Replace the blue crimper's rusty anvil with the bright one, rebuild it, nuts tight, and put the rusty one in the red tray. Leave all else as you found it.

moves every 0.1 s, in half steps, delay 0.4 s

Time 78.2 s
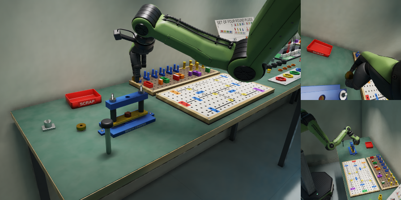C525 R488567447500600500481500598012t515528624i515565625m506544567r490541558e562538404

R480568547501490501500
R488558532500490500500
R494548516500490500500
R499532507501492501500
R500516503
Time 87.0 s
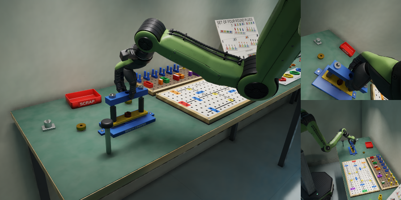C525 R482572427504600504437500578027t515525624i523567625m506567625r490541558e566545391

R500486500
R500486500500502500500
R500484500
R499482499500502500500
R501478499
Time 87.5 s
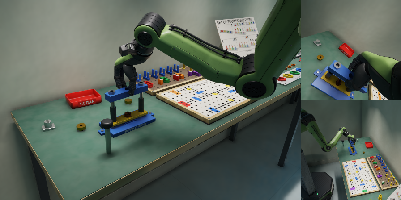C525 R482569427504600505437499578027t515525624i524567625m506567625r490543556e565545392

R501476499500502500500
R503472497500504500500
R502468494500504500500
R509476487
R516492479500498500500
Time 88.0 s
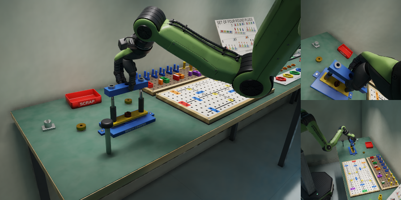C525 R482565427504600505438499579027t515525624i524567625m506567625r490543555e563544393

R523516475500494500500
R525534469499490499500
R532556461499486499500
R535570454499482501500
R538580451499478501500
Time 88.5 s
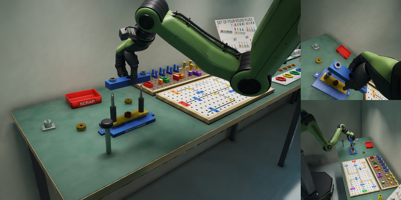C525 R484559424504600505440499580027t515525624i524567625m506567625r490543555e563544394

R538580451499476501500
R535576454497478500500
R530572460499480499500
R520562475500486500500
R509550487499490501500
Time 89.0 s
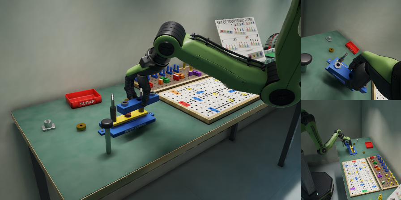C525 R493575414504600504429499570027t515525624i524567625m506567625r490543555e580547385

R502534494
R499518499500498500500
hold
hold
hold
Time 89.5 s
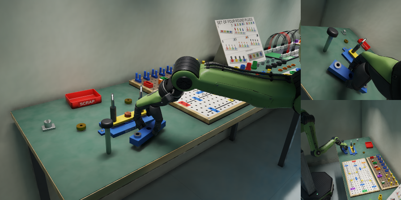C525 R500594406503600504418500558027t515525624i524567625m506567625r490543555e591548376

hold
R501500499t502515496i499493498m500493497
R501502499t501505499i500498499m500498499
Rt500499500i500501500m500501500
Rt500498500i500502500m500502500
Rt500497500i500503500m500503500
R500498500t500496500i500504500m500504500
R500486500500502500500t500496500i500504500m500504500r500498505
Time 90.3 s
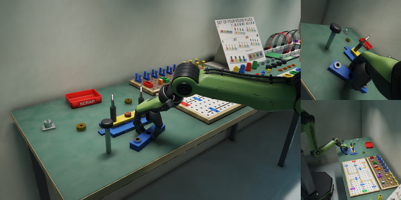C525 R500596406503600504418500557028t515525624i524568625m507568625r490543555e591548375

R497472503500504500500t500498500r500497506
R494466516500510500500r500497507
R488466532500516500500r500499506
R475466550499524501500
R464464562497530503500r500501503
R447462557497526503500
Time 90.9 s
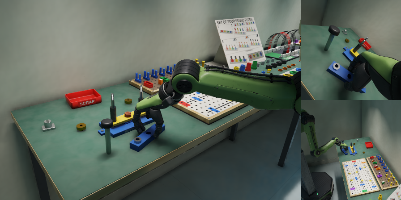C525 R500593406503600504419500558038t515520624i524573625m507573625r490541559e591548376

R433460542499516501500
R425462522499504501500
R425466503499494501500
R440474495499492501500
R460482494499494501500
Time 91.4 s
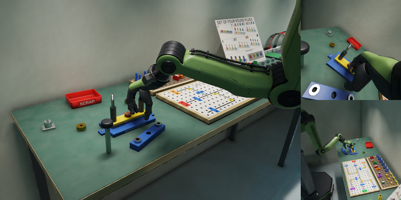C525 R491584418501600502433500574039t515520624i524574625m507574625r490540566e579547385

R480492496
R494498498501498501500
hold
R500500500500500500500
hold
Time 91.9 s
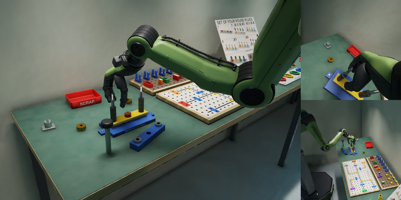C525 R474576420500600500431500573039t515520624i524574625m507574625r490540566e560547385

hold
hold
R495512493500496500500t500504500i500495500m500495500
R491524489500492500500
R494526492500492500500t500504500m500495500
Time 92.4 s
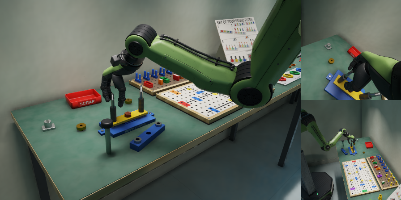C525 R473576420500600500431500572039t515520624i524574625m507574625r490540566e560547385

R498524496t500504500i500495500m500495500
R500514500i500495500m500495500
Rt500503500m500495500
R500500500t500504500i500495500m500495500
Ri500495500m500495500
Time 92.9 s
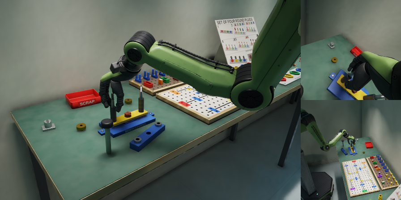C525 R472580418500600500428500569030t515524624i524569625m507569625r490540566e559548383

Rt500504500i500495500m500495500
Rt500504500i500495500m500495500
Rt500504500i500495500m500495500
Rt500499500i500499500m500494500
Rt500503499i499498499m500498499
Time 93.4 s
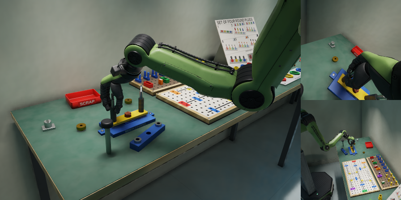C525 R472582418500600500427500569017t515529624i524561625m507561625r490540566e560548383

R501498499t500508498i499496498m499497498r500500498
R501488499t501513497i499494498m499496497r500500497
R500472500500502500500t501510497
R500450500500504500500r500500497
R499434499500506500500r500500497
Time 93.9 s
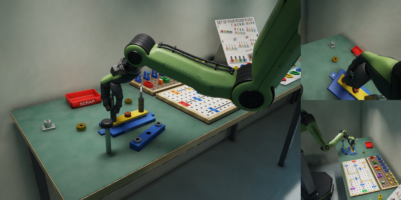C525 R472582419500600500428500569013t515530624i524559626m507557626r490540566e560548383

R499426499500508500500t501509498i498493498
R500424500500508500500r500500497
R500432500500506500500
R500444500500506500500t501510497r500501497
R495460506
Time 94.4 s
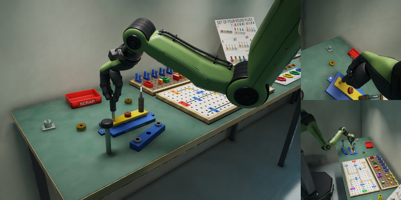C525 R472570418500600500430500572011t515532624i524559626m506557625r490540561e558547385

R490478515500504500500
R483502522500504500500r500501499
R478522531500504500500
R471544539
R469562544r500501499
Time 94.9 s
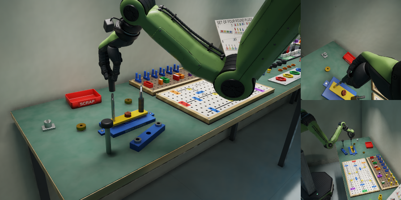C525 R471555419500600500434500575011t515532624i523559626m506556625r490541557e551544389

R467574546500500500500
R467582546
R469580542501498501500
R473574537501496501500
R483562525
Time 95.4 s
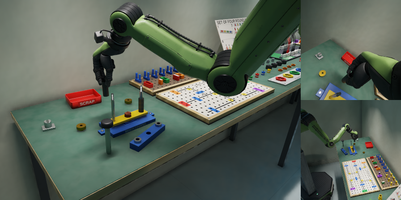C525 R464566429500600500436500577011t515532624i523559626m506556625r490543556e547542391

R492550512501498501500
R499532504501498501500
R500516500501498501500
R500506500
hold
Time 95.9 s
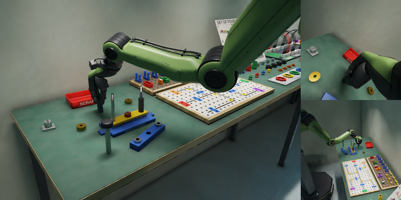C525 R457585438501600500434501576011t515532624i523559626m506556625r490543556e542540391

R500500500
hold
R501500499t500507498i499495498m500497499
Rt500502499i500498499m500499499
R500502500t500499500i500501500m500501500
Rt500498500i500502500m500502500
Rt500497500i500504500m500504500
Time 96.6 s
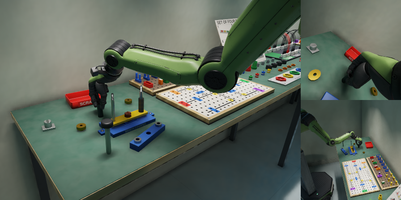C525 R457589439500600500433500575011t515532624i523559626m506556625r490543556e542540391

Rt500496500i500505500m500505500
R501498499t500492500i500511500m500512500r500498504
R501486499500502500500t500495500i500509500r500499505
R503472500i500506500r500499505
R514462499500506500500r500499506
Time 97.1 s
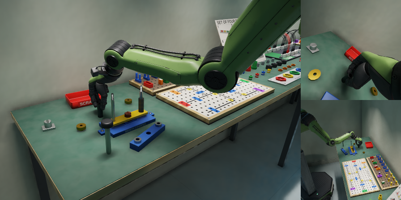C525 R457589439500600500433500575015t515529624i523561626m506559625r490543556e542540391

R532456497499512499500r500499505
R556452497499518499500r500499504
R572448497500522500500
R582446495500526500500
R582446495500530500500
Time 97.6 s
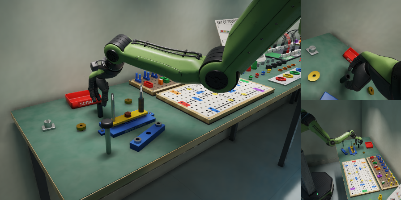C525 R458584439500600500435500576033t515523624i523571626m506570625r490541562e543541392

R576454495499530499500
R565466496499528499500
R555486498499522499500
R547506499499516499500
R540528498500510500500
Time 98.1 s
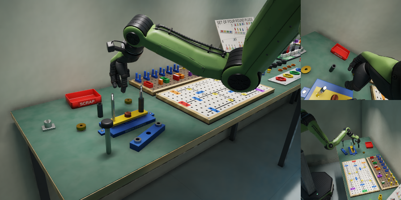C525 R477570438499600500454499589033t515523624i523571626m506570625r490540566e559542397

R534544498500502500500
R521544500500496500500
R508534499500494500500
R501520499
hold
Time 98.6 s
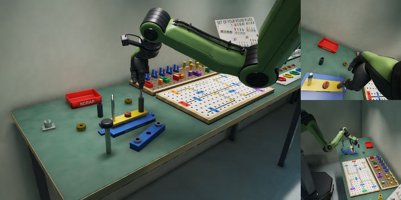C525 R492568437499600500471500596033t515523624i523571626m506570625r490540566e570541400

hold
hold
hold
hold
hold
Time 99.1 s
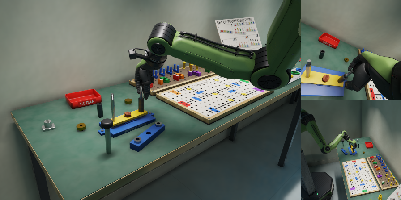C525 R495576436499600500468500595033t515523624i523571626m506570625r490540566e575541398

R494512498500492500500t500504500i500494500m500495500
R490524494500486500500
R491526495500488500500t500504500i500494499m500495500
R497522497500492500500t500503500i500494499m500495500
R499512499t500503500i500495500m500495500
R500504500t500503500m500495500
Rt500504500i500496500m500495500
Rt500504500i500495500m500495500
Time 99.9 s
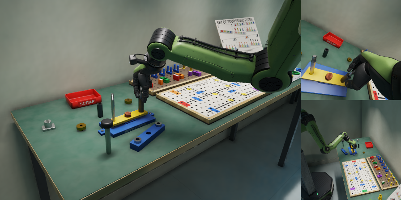C525 R494580436500600500462500592024t515526624i523565626m506566625r490540566e576542397

Rt500504500i500499500m500495500
Rt500501500m501500500
Rt500503499i499497499m500498499
R500498500t501508498i499494498m500497498r500500498
R500486500500504500500t501507498m499496498r500500497
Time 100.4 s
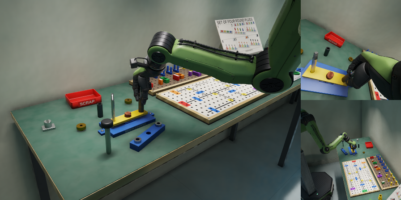C525 R493582436500600500460500592013t515531624i524560626m506559626r490540566e576542396

R499470499500508500500t501507498m500495498
R500450497500512500500t501507498r500500497
R501436499500516500500r500500497
R500428500500518500500t500508498i499494498
R499426499500516500500r500500497
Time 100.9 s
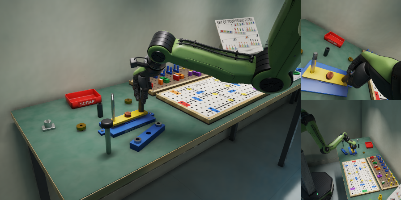C525 R493580436500600500461500592011t515532624i524559626m506558625r490540564e576542396

R499432499499514499500
R499442501500512497500t501509497r500501497
R495460506t501511497i499494498m499495498
R485480511500502500500
R477504517500496500500r500501499
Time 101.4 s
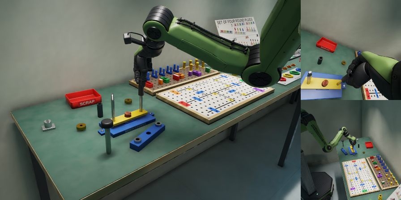C525 R493564436499600500475500597011t515532624i524559625m507557625r490540560e570540401

R469524523500490500500
R462548528500486500500
R457564531500482500500t502510497r500501499
R454574534501480501500
R453580536501480501500
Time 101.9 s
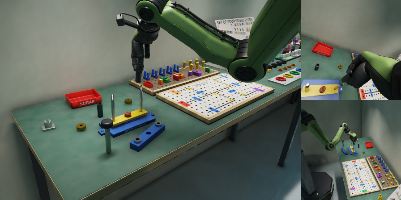C525 R490555438500600500479500598010t515533624i524558625m506557625r490542557e563538403

R455578533501482501500
R461570529501484501500
R476560518501488501500
R489548509501490501500
R496532504
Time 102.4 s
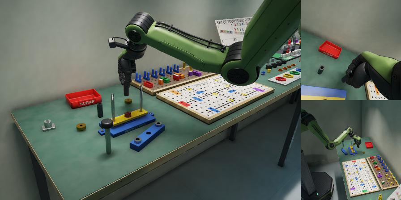C525 R479573447501600500463501593010t515533624i524558625m506556625r490543556e557539400

R499516501
R499506499
hold
R501500499
hold
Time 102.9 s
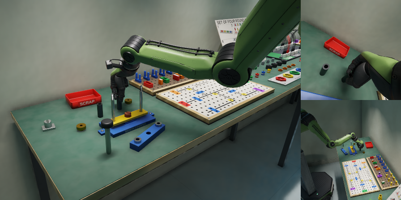C525 R473588451500600500454500589010t515533624i524558625m506556625r490543556e552540398

R500500500500500500500t500508498i498495499m500497499
Rt500503500i499498500m500499500
R500500500t500499500i500501500m500501500
Rt500498500i501502500m500502500
Rt500497499i501503499m500504499
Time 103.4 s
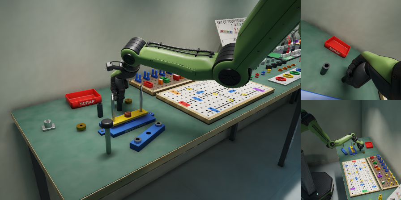C525 R473589451500600500453500588010t515533624i524558625m506556625r490543556e552540398

Rt500496500i500504500m500505500
Rt500488500i500513500m500515500r500498504
R500488500t500484500i499518500m500519500r500499505
R500476497500502500500t500487500r500499505
R505470488500504500500t500493500r500499506
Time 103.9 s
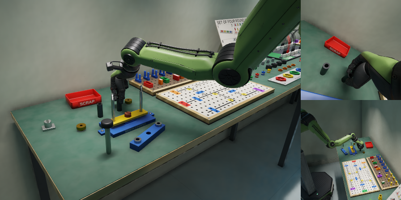C525 R473589451500600500453500588014t515530624i525561626m506559625r490543556e552540398

R511472478r500499505
R519478461500498500500m501501500r500499504
R526482446500494500500
R532486437500492500500r500500501
R531490434499492501500
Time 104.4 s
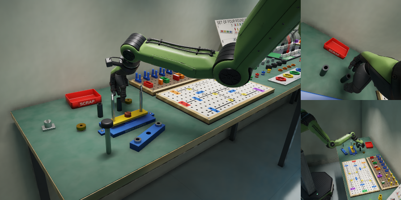C525 R473585450500600500455500589049t515515624i524579625m506579625r490541561e553540398

R528500442499490501500
R521514452500488500500
R514530467499488499500
R507538480499490499500
R504534490500492500500
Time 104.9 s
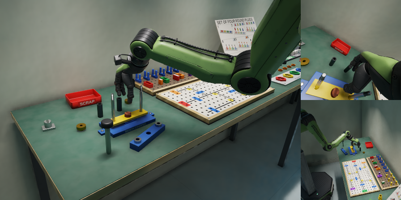C525 R480580436499600500450499587051t515514624i524580625m507579625r490540566e564544394

R501524496
R500512497500498500500
hold
hold
hold
